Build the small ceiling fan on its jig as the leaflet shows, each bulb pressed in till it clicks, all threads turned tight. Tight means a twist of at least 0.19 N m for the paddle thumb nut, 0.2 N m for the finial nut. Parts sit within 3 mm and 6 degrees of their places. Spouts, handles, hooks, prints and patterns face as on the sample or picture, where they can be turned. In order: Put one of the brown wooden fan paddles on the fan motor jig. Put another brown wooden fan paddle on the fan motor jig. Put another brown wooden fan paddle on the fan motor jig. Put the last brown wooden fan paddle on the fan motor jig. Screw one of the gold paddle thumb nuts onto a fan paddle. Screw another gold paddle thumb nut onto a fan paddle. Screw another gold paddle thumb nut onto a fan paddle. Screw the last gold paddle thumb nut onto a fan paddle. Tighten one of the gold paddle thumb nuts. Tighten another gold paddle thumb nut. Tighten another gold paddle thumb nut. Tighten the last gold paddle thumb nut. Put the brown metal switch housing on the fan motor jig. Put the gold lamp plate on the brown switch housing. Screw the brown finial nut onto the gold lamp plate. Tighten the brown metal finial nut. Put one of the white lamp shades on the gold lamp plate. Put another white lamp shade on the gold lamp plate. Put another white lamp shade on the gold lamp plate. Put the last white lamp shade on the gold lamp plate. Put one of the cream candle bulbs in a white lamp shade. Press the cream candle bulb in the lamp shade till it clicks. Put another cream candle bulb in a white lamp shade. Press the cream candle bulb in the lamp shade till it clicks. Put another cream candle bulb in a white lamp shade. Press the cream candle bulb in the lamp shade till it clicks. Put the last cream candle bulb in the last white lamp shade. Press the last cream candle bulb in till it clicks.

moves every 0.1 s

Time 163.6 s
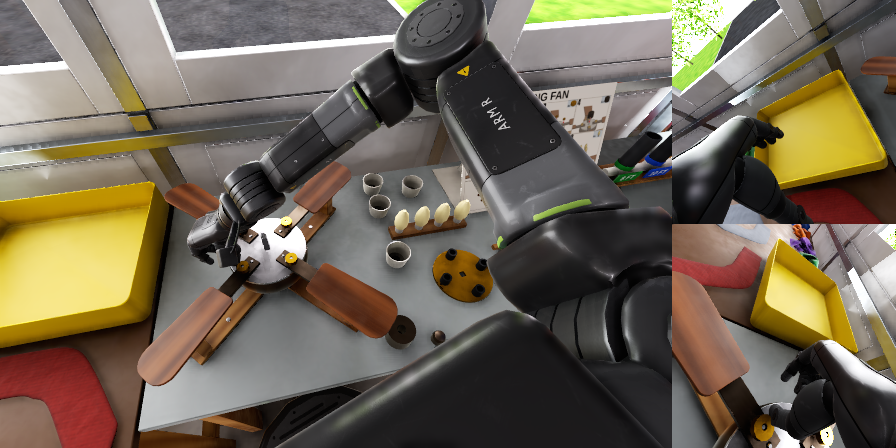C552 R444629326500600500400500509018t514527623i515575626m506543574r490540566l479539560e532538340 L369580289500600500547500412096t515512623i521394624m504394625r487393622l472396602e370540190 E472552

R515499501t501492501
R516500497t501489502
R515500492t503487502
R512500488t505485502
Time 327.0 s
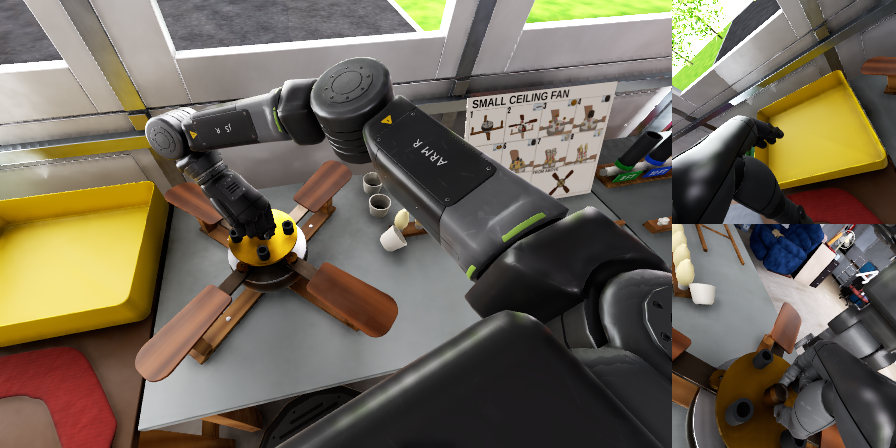C552 R463619337506600494581492442010t508530623i515565624m506545563r490543556l478542551e507552333 L370579289500600500547500412096t515512623i521394624m504394625r487393622l472396602e370542190 E472552

Rt502501500i500503500
R502498501501499499500t503500499i500503500
R502498500501495499500t505494500i500506500m500499505r500499502l500499501
R502498500500490500500t508493501i500505501m500499506r500498506l501498505
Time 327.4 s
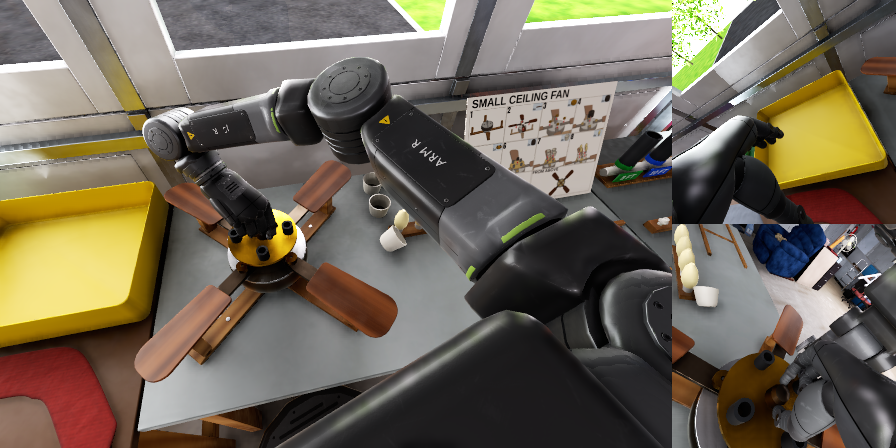C552 R463619337508600495583491445017t511526623i515570624m506544565r490543557l478541551e507551332 L370579289500600500547500412096t515512623i521394624m504394625r487393622l472396602e370542190 E472552

R502497500500480500500t508494502i500503501m500500506r500498504l500499504
R502496500500470500500t504498502i500499501m500500506r500497504l501499506
R501496499500457500500t500501501m500499505r500499505
R501497499500450500500i500499500m500500502l501499504
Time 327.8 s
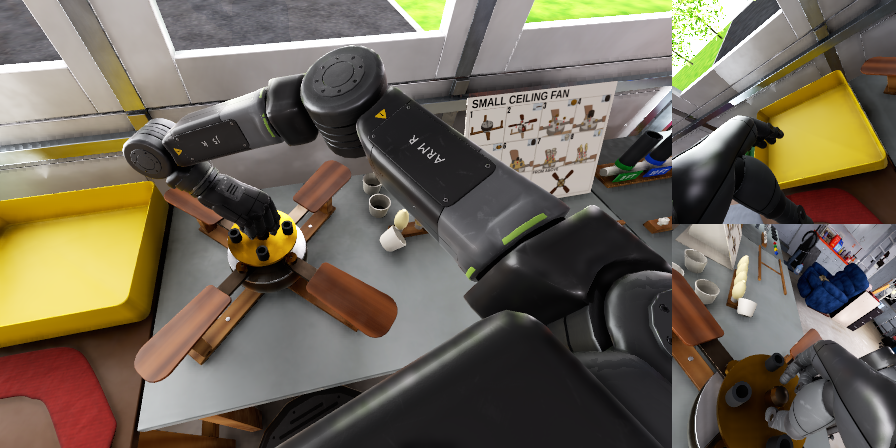C552 R463618337509600499599491487020t516523625i515570626m506544573r490540563l479539558e505548331 L370579289500600500547500412096t515512623i521394624m504394625r487393622l472396602e370542190 E472552

R501500499500450500500m500500502r500501503l500500502
R502502499500459500500r500500502
R502502500500475500500
hold
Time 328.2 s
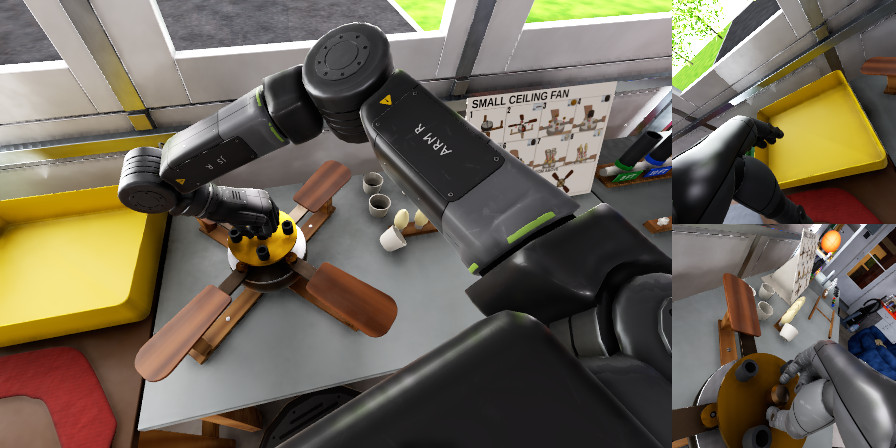C552 R463619338508600503593491534019t515523625i515571625m507544574r490540566l479539559e506543331 L370579289500600500547500412096t515512623i521394624m504394625r487393622l472396602e370542190 E472552

hold
hold
hold
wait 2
R501499498
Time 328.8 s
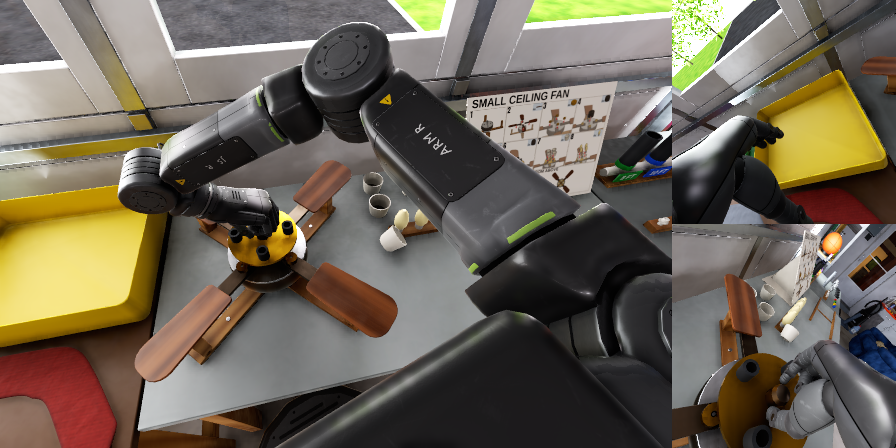C552 R463619337508600503594491534019t515523625i515571625m507544574r490540566l479539559e506543331 L370579289500600500547500412096t515512623i521394624m504394625r487393622l472396602e370542190 E472552

hold
hold
hold
R502499500t500504500i500497500
R502499501t500506500i500495500
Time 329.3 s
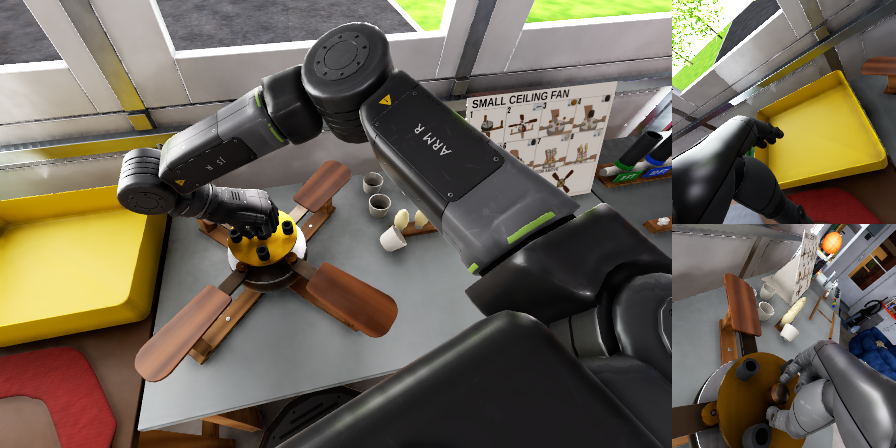C552 R463619337508600503594491534018t515524625i515570625m507544574r490540566l479539559e506543331 L370579289500600500547500412096t515512623i521394624m504394625r487393622l472396602e370542190 E472552

Ri500495500
R502499500500499500500t500501500i500495500
R502499500i500495500
Rt501511497i501491497
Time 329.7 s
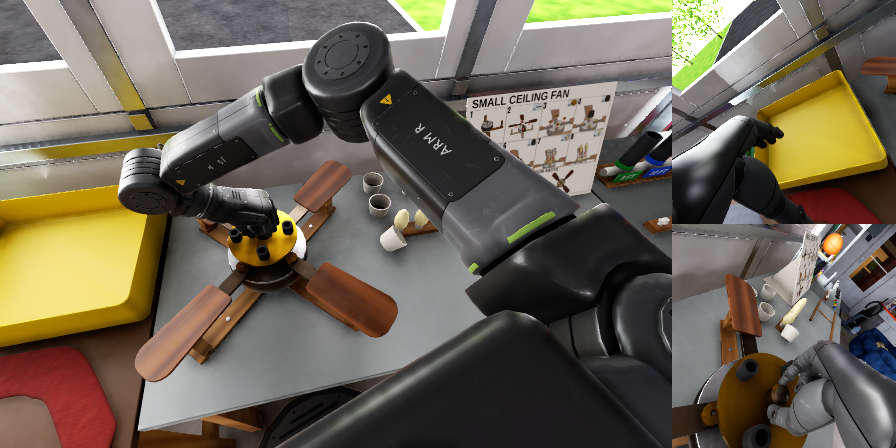C552 R463619337509600503593491535014t515526625i515565626m507544574r490540566l479539559e506543331 L370579289500600500547500412096t515512623i521394624m504394625r487393622l472396602e370542190 E472552

Rt503533488i505472488m500500498r500500498l500500498
R501499500500502501500t506549474i509458474m500500497r500500497l501500497
R502499500500505500500t507553468i511454469m500500497
R502498500500510500500i511453468m500500497r500500497l501501497
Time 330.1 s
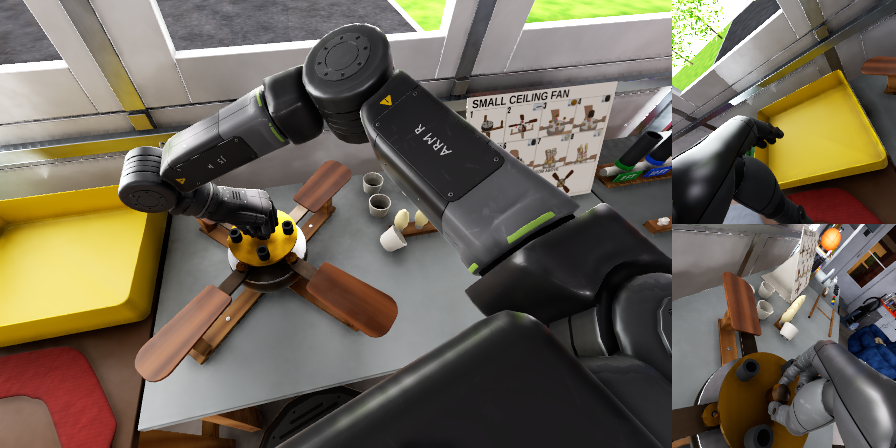C552 R463619337508600502595492531009t516530624i515564625m507544571r490540563l479539557e506543331 L370579289500600500547500412096t515512623i521394624m504394625r487393622l472396602e370542190 E472552

R502498500500517500500m500500497r500500497
R503498500501524500500t507549470m500500497l500500498
R504498500500527499500i511451467m500500497r500500497l500500498
R504497499500527499500
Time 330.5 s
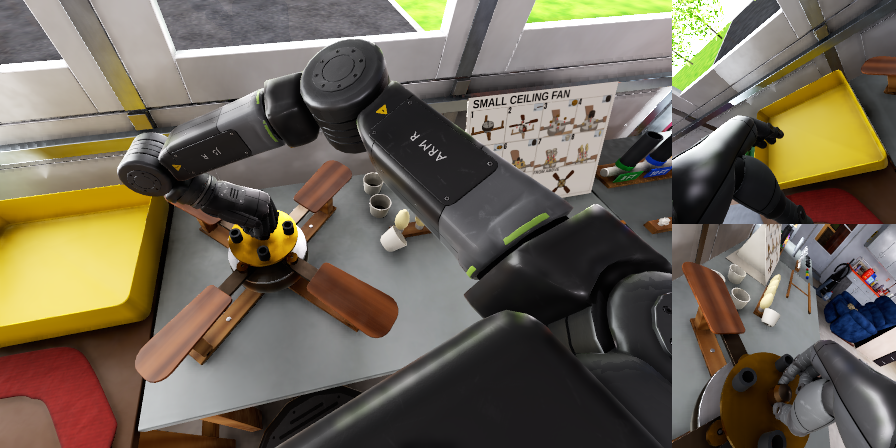C552 R463619338508600500600492501007t509532623i516564624m507544567r490540560l479540554e505546331 L370579289500600500547500412096t515512623i521394624m504394625r487393622l472396602e370541190 E472552

R504497498500518500500t513548470i510452468m500500497r500501497l500501498
R504497497500508500500
Rt517548470i509453469m500500497l500501498
Rm500501498r499501499
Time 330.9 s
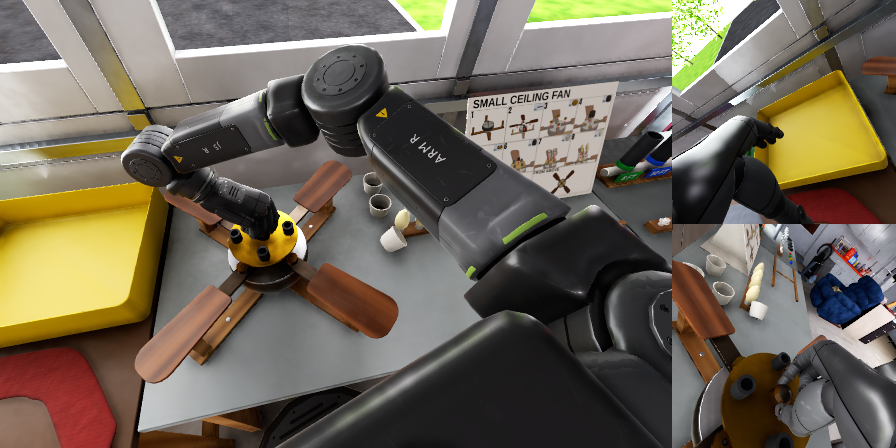C552 R463619337508600499599492489007t507532623i517563624m507544564r491541557l479541552e506548331 L370579289500600500547500412096t515512623i521394624m504394625r487393622l472396602e370542189 E472552

R503497497
R502499499500500500500t518548469m500501499l500501499
Ri509453469r500501499
hold
Rt519548469i510453469r500502499
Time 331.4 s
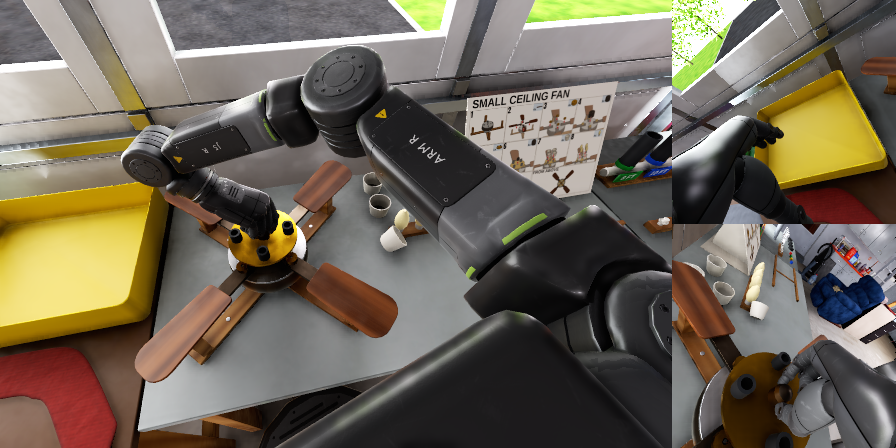C552 R463619338508600500599492489007t508532623i517564624m507545563r490542556l478542551e505548331 L370579289500600500547500412096t515512623i521394624m504394625r487393622l472396602e370542190 E472552

R502499500500500500500
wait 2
Rt520548469i511453470
R502499500500500500500
hold
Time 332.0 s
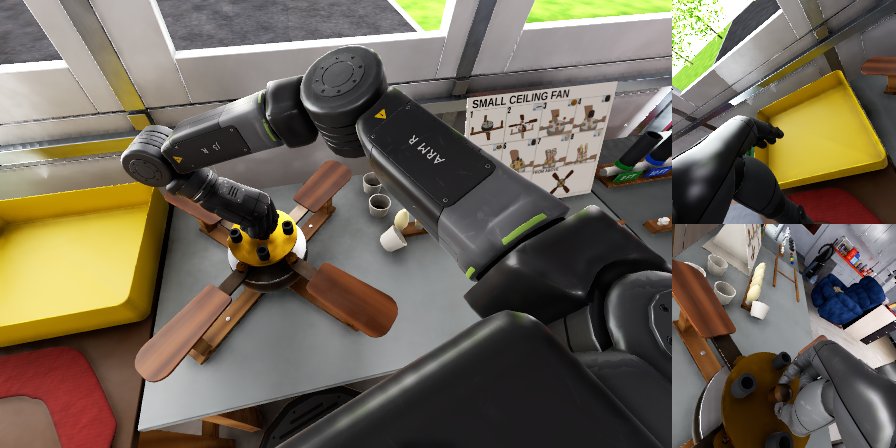C552 R463620338507600500599493490007t509533623i516564624m507545563r490543556l478542550e505548331 L370579289500600500547500412096t515512623i521394624m504394625r487393622l472396602e370542190 E472552

hold
hold
R503498498t518541477i508460478
R504497497500501499500t508517495i502483495e497494498
Rt499500500i500501500e495492497
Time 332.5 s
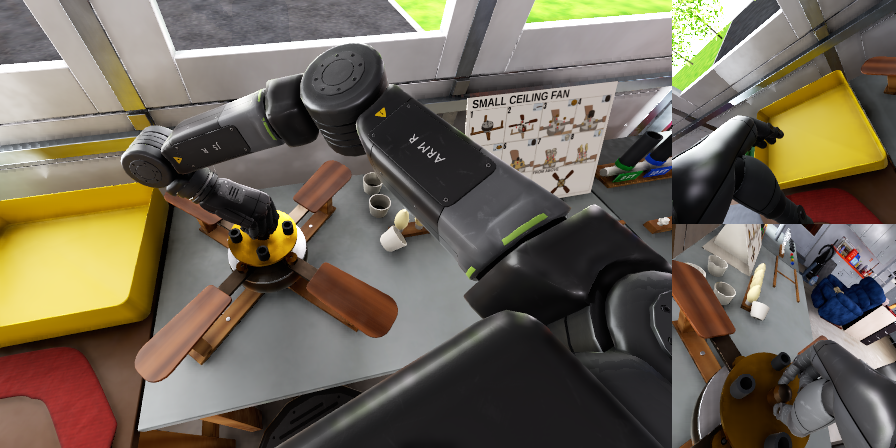C552 R463619338508600500599492490009t509530624i516563624m507545563r490543556l478542550e505548331 L370579289500600500547500412096t515512623i521394624m504394625r487393622l472396602e370542190 E472552

Rt499500500i500502500
Rt500500499i500503500
Rt501500499i500502500
R502498499500499500500t501497499i500505500m500500501r500499501l500500501
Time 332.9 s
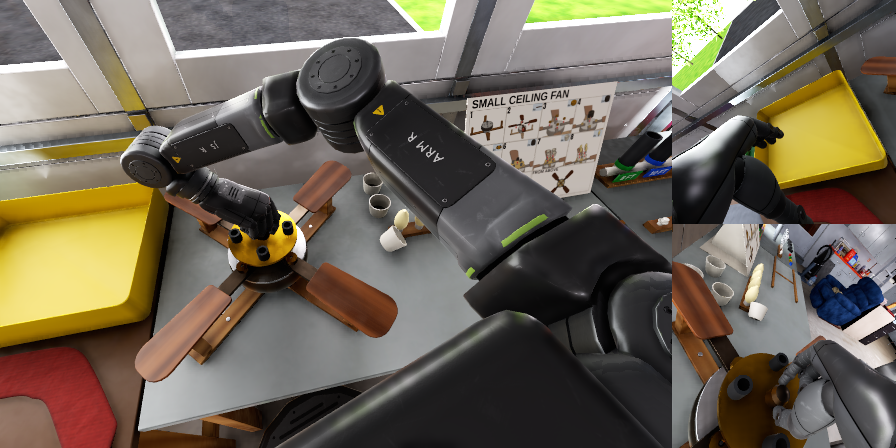C552 R463619337508600499599492490014t509527623i516567624m507545563r490543556l478542550e504546331 L370579289500600500547500412096t515512623i521394624m504394625r487393622l472396602e370542190 E472552

R501499500500497500500t504494500i499505500m500499505r500498504l500498504
R501498500500493500500t506494501i499504501m500498507r500499503l501498506
R501498499500489500500t505497501i499501501m500498508r500499506l500499503
R501499499500486500500t503500501i500499501m500500506l501498503
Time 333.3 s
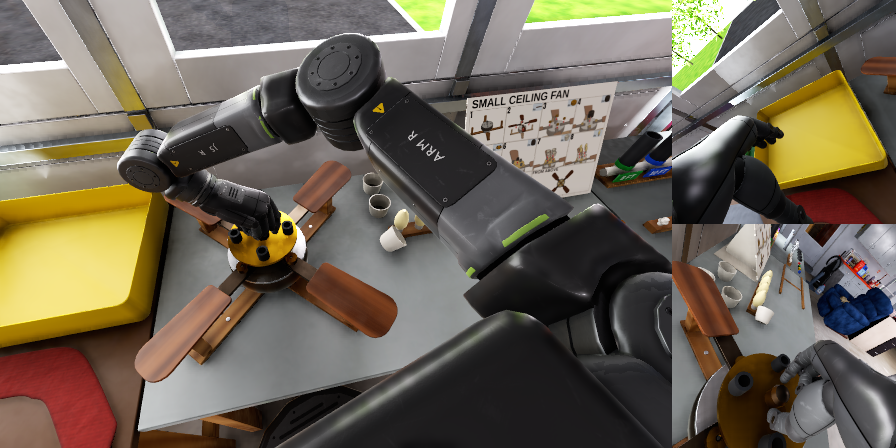C552 R463619337509600500600491500021t514522624i515572625m507543571r490541561l478540555e504545330 L370579289500600500547500412096t515512623i521394624m504394625r487393622l472396602e370542190 E472552

R502500500500486500500i500498500m499500504r500500504l501498503
R502500500500491500500r500500502
Rt500501500r500500502
R501499500m500500501l500500501
Rr500500502l500501501
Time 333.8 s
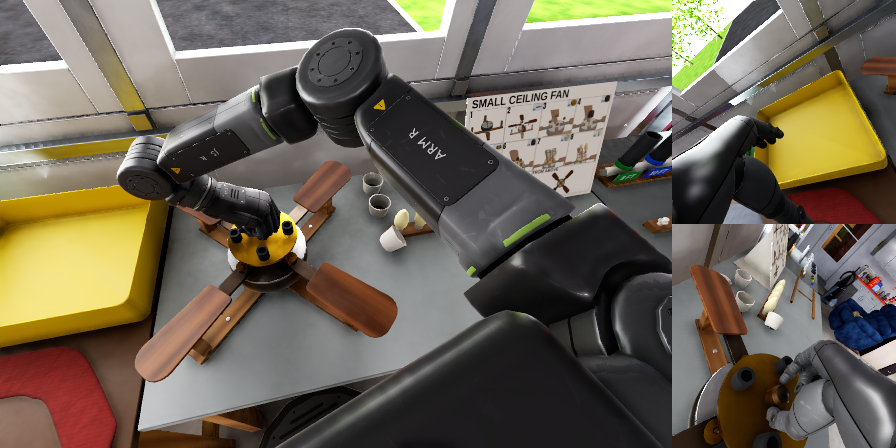C552 R463619338509600501599491511019t515523624i515570625m506543574r490541565l479538559e504544330 L370579289500600500547500412096t515512623i521394624m504394625r487393622l472396602e370542190 E472552

Rr500499501
Rt500505500i500495500
hold
Ri500495500
Rt500499500i500495500
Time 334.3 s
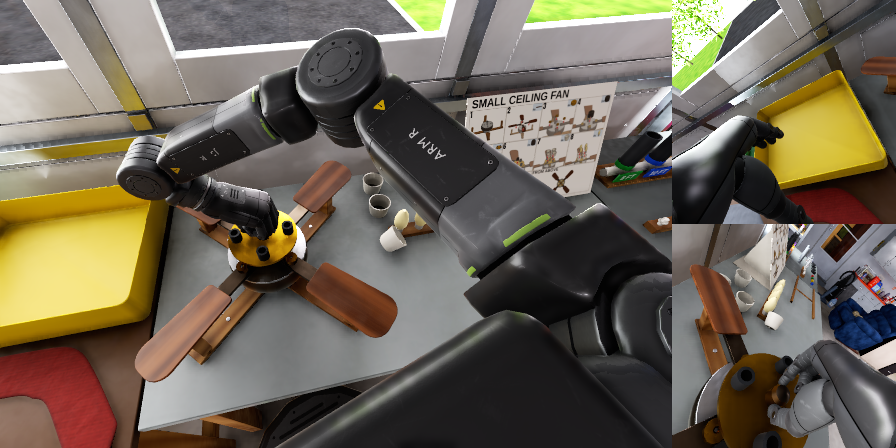C552 R463619337509600501599491511013t515526624i516566626m506543574r490540566l479539559e504544330 L370579289500600500547500412096t515512623i521394624m504394625r487393622l472396602e370542190 E472552

Rt500499500i500495500
Rt500502500i500498500
Rt502522493i503480492m500500499r500500499l500500499
Rt505541481i507463479m500500497r500500497l500500497
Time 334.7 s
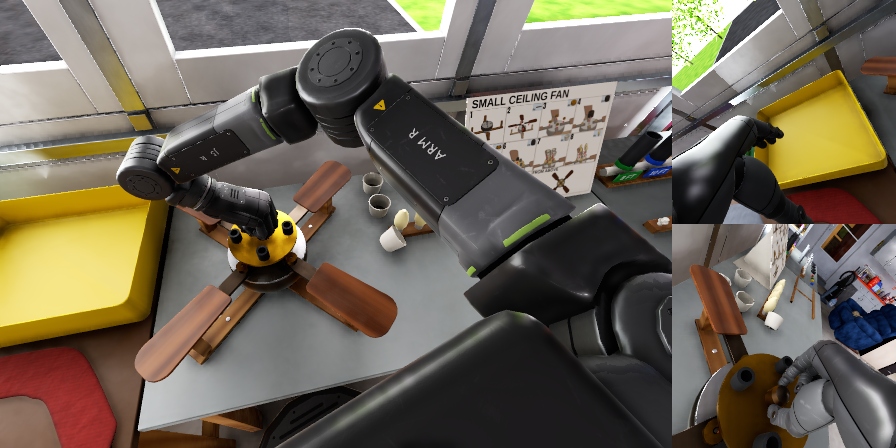C552 R463619337509600501599491511011t515527624i516563625m506543574r490540566l479539559e504544330 L370579289500600500547500412096t515512623i521394624m504394625r487393622l472396602e370542190 E472552

R501498499500503500500t508551470i511453467l501500497
R501498499500507500500m500500497r500500497
R501498500500514500500i511453467m500500497r500500497l501501498
R502497500500521500500t508548471m500500497l501501498
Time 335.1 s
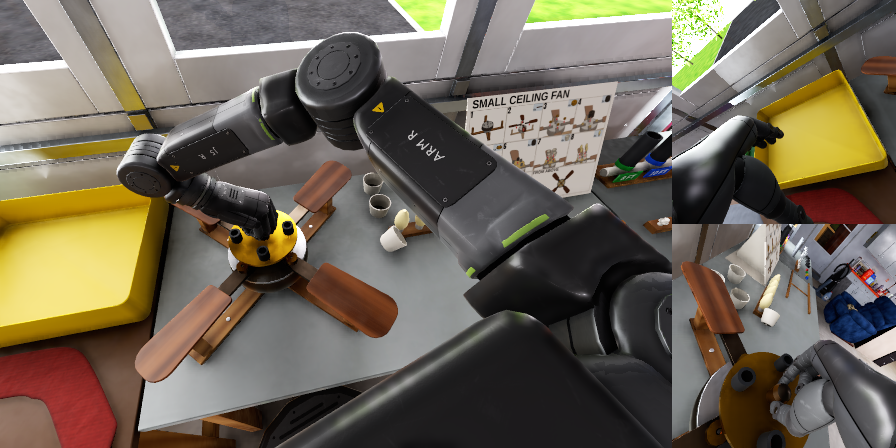C552 R463619337508600500600492502007t514532623i516564625m506543570r490540562l479539556e504545330 L370580289500600500547500412096t515512623i521394624m504394625r487393622l472396602e370542190 E472552

R503497499500526500500i511451466m500500497r500500497l500500498
R503497498500528500500t511546472m500500497r500500497l500500498
R503497497499523500500
R502497497499513500500i510452468m500500497r500501498l500501498
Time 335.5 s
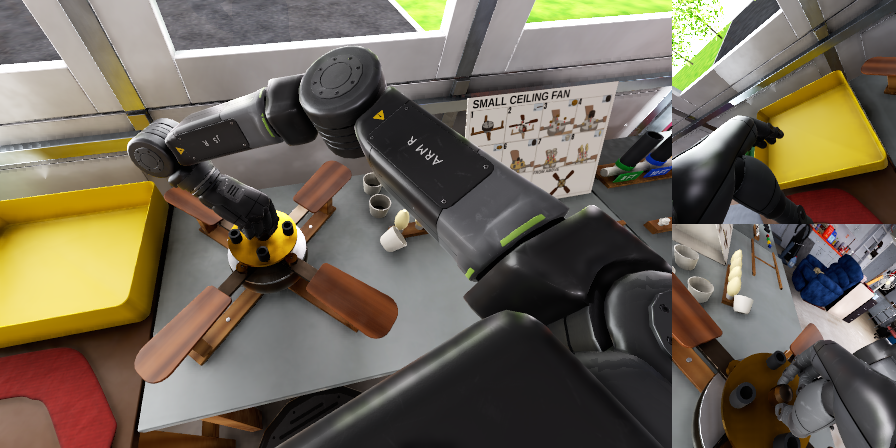C552 R463620337508600498595492469006t507532622i517563624m506543566r490540559l479540553e505548330 L370579289500600500547500412096t515512623i521394624m504394625r487393622l472396602e370542189 E472552

Rt517547472m500500497
hold
Rt519547471m500501498r499501499l500501499
R502496496500501500500
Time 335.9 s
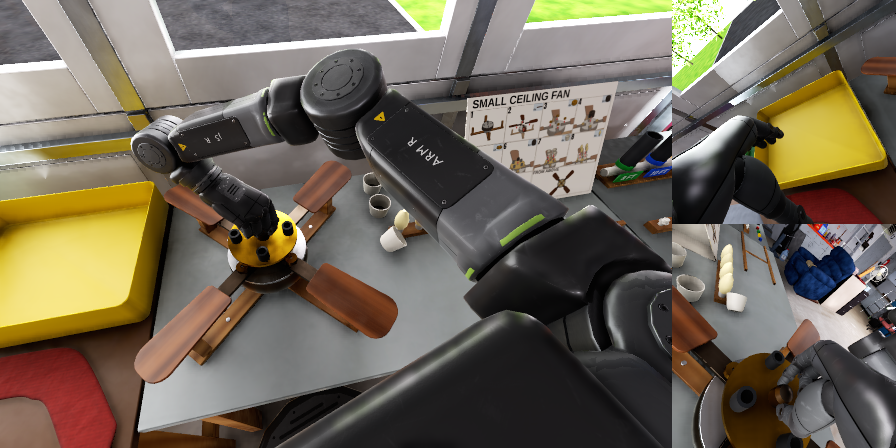C552 R463620338508600497593492465006t506532622i517563624m506544563r490541557l478541551e505549330 L370579289500600500547500412096t515512623i521394624m504394625r487393622l472396602e370542189 E472552

R502496496500506500500
R502496496499512500500t520547471i510453469m500501500r500501499
R502497496499515500500
R501496496499515500500t522547470r500502499
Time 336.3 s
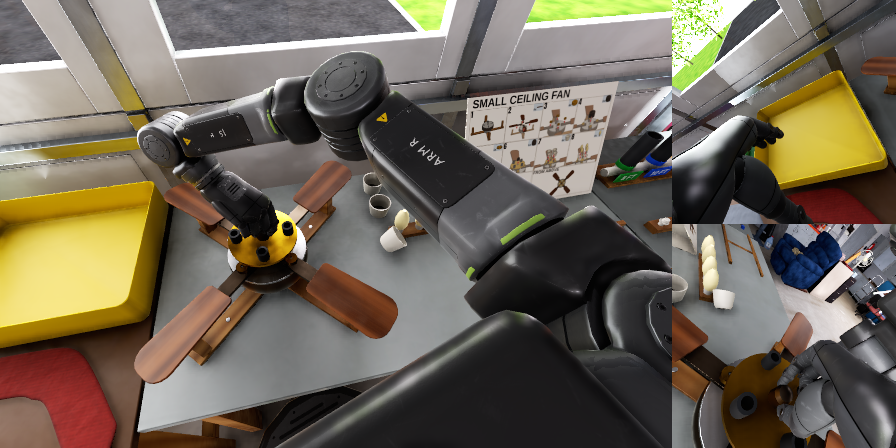C552 R463620337508600496588492453007t505532622i517562624m506545563r490542556l478542551e506550331 L370579289500600500547500412096t515512623i521394624m504394625r487393622l472396602e370542189 E472552

R501496496499511500500
Rt524548469i510454470
hold
hold
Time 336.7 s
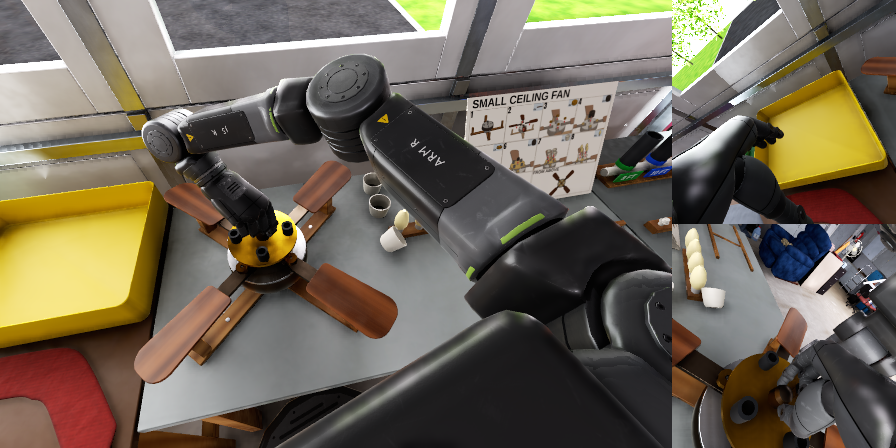C552 R463620337508600496585491447007t504532622i518562624m506545563r490543556l478542551e506551331 L370579289500600500547500412096t515512623i521394624m504394625r487393622l472396602e370542189 E472552

R502499499500500500500
hold
hold
hold
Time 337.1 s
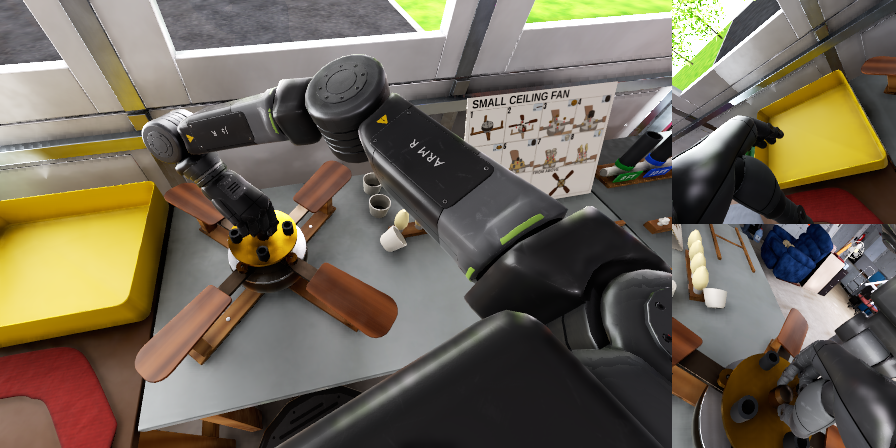C552 R463620338508600496585491448007t504532622i517563624m506545563r490543556l478542551e506551332 L370579289500600500547500412096t515512623i521394624m504394625r487393622l472396602e370542190 E472552

R502499500500500500500
hold
hold
hold
R502499500500500500500
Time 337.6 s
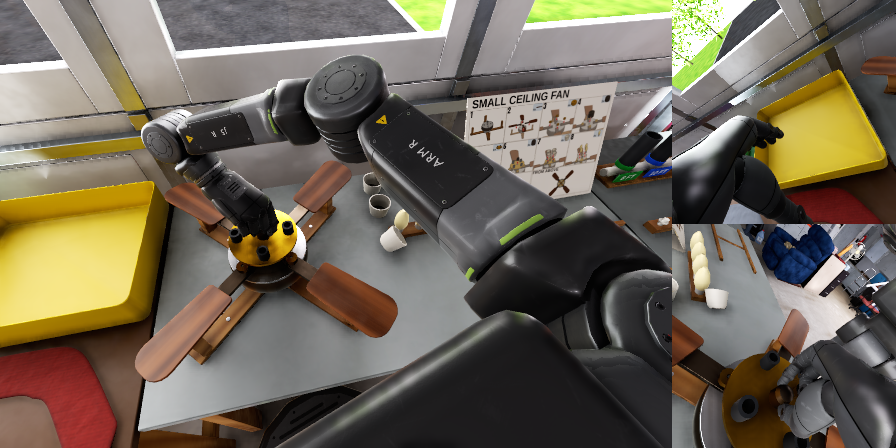C552 R463620338508600496586491449006t504533622i517563624m506545563r490543556l478542551e506551332 L370579289500600500547500412096t515512623i521394624m504394625r487393622l472396602e370542190 E472552

hold
hold
hold
R502499499t521541478i507459476
R501498498500503501500t509517495i501483494
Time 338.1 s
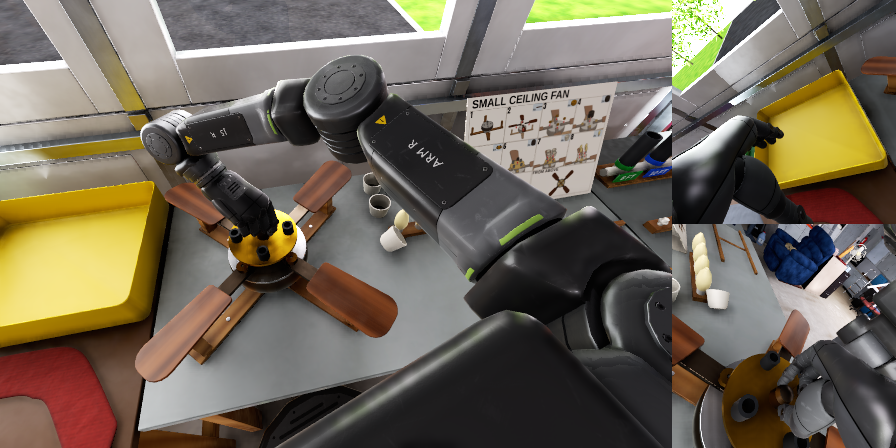C552 R463620338508600496586491450007t504532622i517562624m506545563r490543556l478542551e506551331 L370579289500600500547500412096t515512623i521394624m504394625r487393622l472396602e370542190 E472552

R501496496499504501500t500499500i500501500
R501496496499504501500i500502500
R500496496t501500500i500503500
Rt501500499i500502500
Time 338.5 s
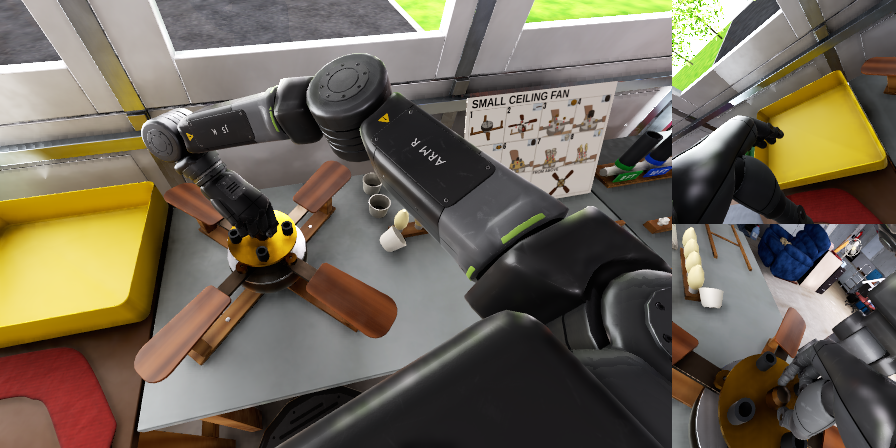C552 R463619337507600495584491447012t503529622i517565624m506545563r490543556l478542551e506550332 L369579289500600500547500412096t515512623i521394624m504394625r487393622l472396602e370542190 E472552

Rt502496500i500505501m500500501r500499501l500500501
Rt507486501i499513501m500499505r500498503l500500503
Rt509482502i499518501m500500506r500497504l500499503
Rt508481501i499520500m500500506r500499506l501498506
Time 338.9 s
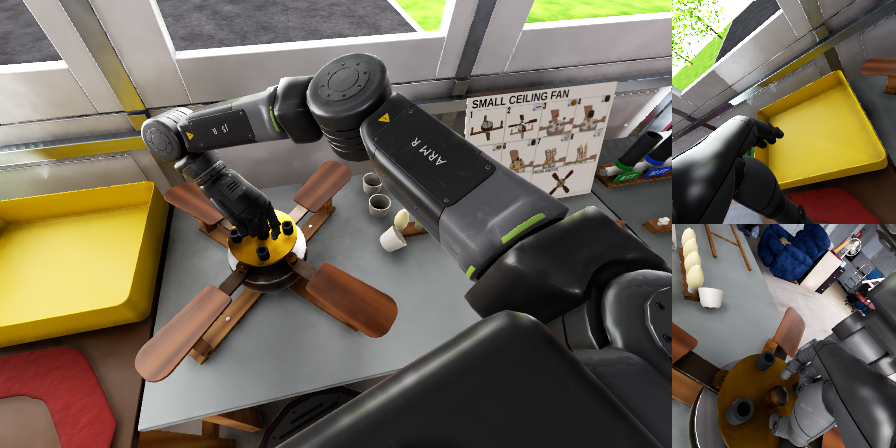C552 R463619337507600495584491446033t511515624i516581626m506545568r490541559l478541554e506550332 L370579289500600500547500412096t515512623i521394624m504394625r487393622l472396602e370542190 E472552

Rt505486501i499515500m500500506r500499504l500499503
Ri499507500m500499505l500500503
Ri499500500r500500502l500500502
Rt501500500r500500502
Rm500500501r500500502
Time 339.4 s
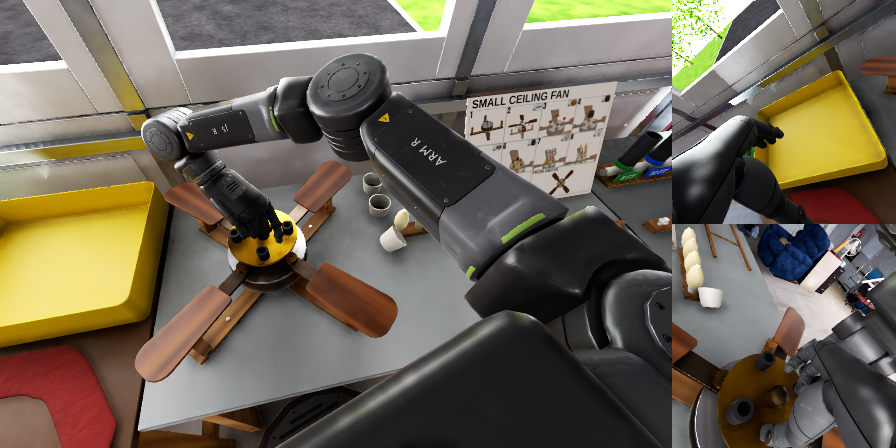C552 R463619337507600495584491446048t515504624i515590626m506544574r490540564l478540558e506550332 L370579289500600500547500412096t515512623i521394624m504394625r487393622l472396602e370542190 E472552

Rr500500502
Rl501499501
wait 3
R501497499
R501486499
R503473500
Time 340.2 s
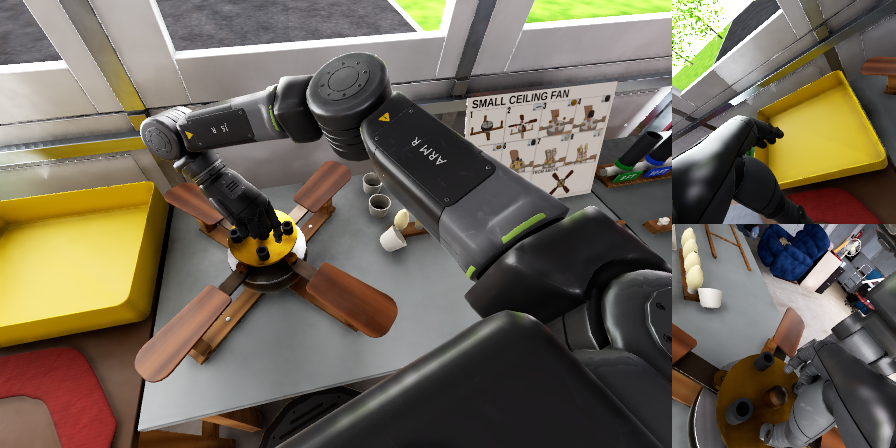C552 R463617337507600495584491447047t515505624i515589626m506544574r490540566l479539560e506550332 L370579289500600500547500412096t515512623i521394624m504394625r487393622l472396602e370542190 E472552

R516466501500503500500
R532469502500508500500
R547486504501518501500e554480520
R555506505501527502500e561485519
